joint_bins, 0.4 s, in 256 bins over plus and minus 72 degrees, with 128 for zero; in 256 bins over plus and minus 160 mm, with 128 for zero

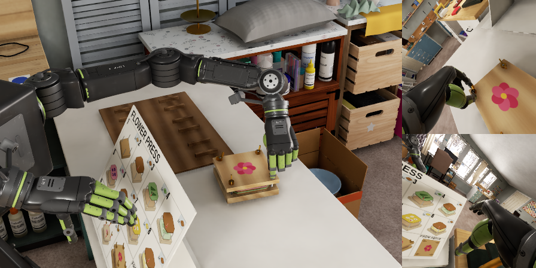R joints 139 58 -115 129 72 -43 57, 451 -118 267, 36 21 -91, 78 46 42, 96, tips 15 -12 123, 21 106 124, 4 107 125, -13 107 122, -28 105 102. L joints 94 51 -97 48 128 -72 -68, 587 397 71, 0 1 -100, -51 86 1, 7, tips 18 -32 124, 20 -63 126, 7 -44 74, -10 -40 66, -21 -39 59. Torso joints 305. Base. Camera 918 -630 870, -39 75 -54, 90 44 -4

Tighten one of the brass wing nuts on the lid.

128 128 128 128 128 128 128 255 128 128 128 128 128 128 128 128 128 128 128 128 128 128 128 128 127 128 125 129 125 126 0 124 126 127 129 133 127 128 128 128 128 128 128 128 128 128 128 128 128 128
